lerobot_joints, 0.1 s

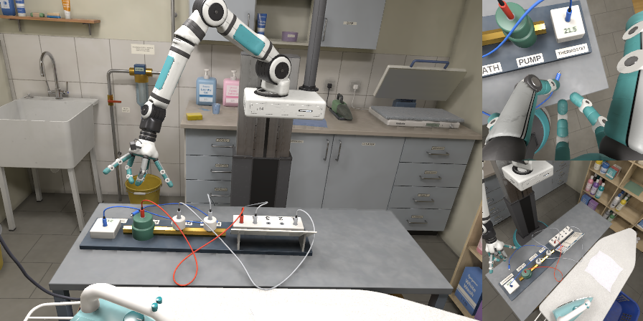R joints 62 49 105 80 17 20, 410 -494 118, 43 -19 -88, -85 -42 -32, 26, tips 0 -21 147, 112 -36 129, 12 17 147, -12 17 147, -113 -37 129. Torso joints 892. Base. Camera 1527 -186 706, -91 5 -40, 3 100 6
{"j1.pos": 61.6, "j2.pos": 48.8, "j3.pos": 104.9, "j4.pos": 79.5, "j5.pos": 17.2, "j6.pos": 19.8, "grip.pos": 16, "thumb_x.pos": 0.0, "thumb_y.pos": -21.3, "thumb_z.pos": 146.7, "index_x.pos": 112.4, "index_y.pos": -36.3, "index_z.pos": 129.2, "middle_x.pos": 12.1, "middle_y.pos": 17.2, "middle_z.pos": 146.8, "ring_x.pos": -12.4, "ring_y.pos": 16.8, "ring_z.pos": 146.6, "little_x.pos": -112.6, "little_y.pos": -36.9, "little_z.pos": 129.4, "t1.pos": 891.9, "forward.pos": 0.0, "left.pos": 0.0, "turn_left.pos": 0.0}

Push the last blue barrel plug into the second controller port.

{"j1.pos": 63.5, "j2.pos": 49.9, "j3.pos": 106.3, "j4.pos": 91.3, "j5.pos": 21.5, "j6.pos": 17.9, "grip.pos": 16, "thumb_x.pos": 0.0, "thumb_y.pos": -21.5, "thumb_z.pos": 146.6, "index_x.pos": 112.5, "index_y.pos": -36.2, "index_z.pos": 129.1, "middle_x.pos": 12.4, "middle_y.pos": 16.6, "middle_z.pos": 146.9, "ring_x.pos": -12.5, "ring_y.pos": 16.7, "ring_z.pos": 146.6, "little_x.pos": -112.2, "little_y.pos": -36.3, "little_z.pos": 129.8, "t1.pos": 891.9, "forward.pos": -0.1, "left.pos": -0.1, "turn_left.pos": 0.0}
